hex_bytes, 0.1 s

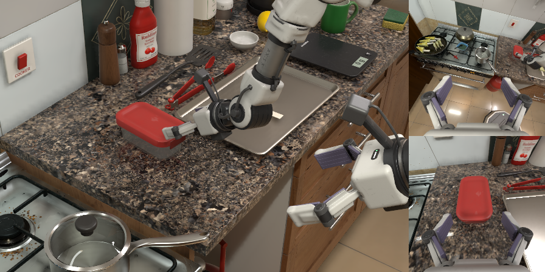R -28 872 1234, -63 54 55, 65 0 76, 96. L 141 554 650, -73 57 39, 41 -9 91, 96. Camera 971, 1 59 81, 100 -2 0

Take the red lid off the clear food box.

7967EC86A800800800000800800800800800800000
